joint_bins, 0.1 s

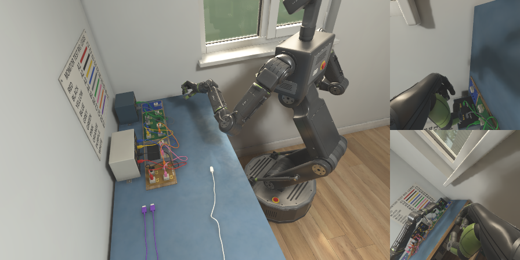R joints -35 13 6 131 94 -50 9, 278 -83 130, 0 100 -9, 100 0 -1, 9, tips 18 30 106, 18 64 108, 7 44 74, -10 40 66, -21 39 60. L joints 18 43 -26 111 -5 -56 -10, 567 338 123, 56 65 -51, -80 59 -12, 9, tips 17 -30 107, 18 -64 108, 6 -44 74, -10 -40 66, -22 -39 60. Torso joints 427. Base. Camera -395 1148 898, 56 -52 -65, -73 -68 -9

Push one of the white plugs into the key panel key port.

128 128 128 128 128 128 128 23 128 128 128 128 128 128 128 128 128 128 128 128 128 128 128 117 135 137 137 136 125 136 31 128 128 128 128 128 128 128 128 128 128 128 128 128 128 128 128 128 128 128
